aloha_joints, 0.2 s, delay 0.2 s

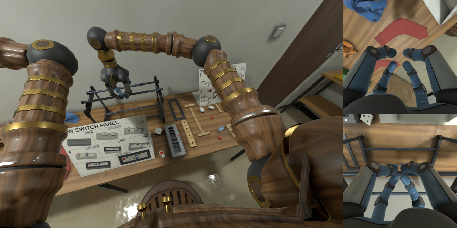R joints 7 98 -87 84 97 -94 30, 660 141 1082, 0 0 -100, 68 73 0, 17, tips 0 -19 178, 18 -2 178, -1 17 178, -18 1 178. L joints -4 101 79 100 -102 -99 -8, 512 662 1148, 0 0 -100, 0 -100 0, 30, tips 0 25 179, 25 0 179, 0 -25 179, -25 0 179. Torso joints 296. Base. Head -13 51. Camera 112 -14 1534, 60 -14 -78, -23 -97 0
[-0.069, 1.755, 1.381, 1.742, -1.784, -1.722, -0.136, 0.15, 0.000, 0.025, 0.179, 0.025, 0.000, 0.179, 0.000, -0.025, 0.179, -0.025, 0.000, 0.179, 0.119, 1.711, -1.525, 1.465, 1.701, -1.634, 0.527, 0.09, 0.000, -0.019, 0.178, 0.018, -0.002, 0.178, -0.001, 0.017, 0.178, -0.018, 0.001, 0.178, 0.296, 0.000, 0.000, 0.000, -0.227, 0.898]

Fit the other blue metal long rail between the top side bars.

[-0.069, 1.759, 1.378, 1.740, -1.787, -1.725, -0.136, 0.15, 0.000, 0.025, 0.178, 0.025, 0.000, 0.179, 0.000, -0.025, 0.179, -0.025, 0.000, 0.179, 0.121, 1.718, -1.546, 1.467, 1.710, -1.612, 0.526, 0.01, -0.001, -0.013, 0.174, 0.010, 0.006, 0.174, 0.006, 0.008, 0.173, -0.011, -0.006, 0.174, 0.293, 0.000, 0.000, 0.000, -0.229, 0.898]
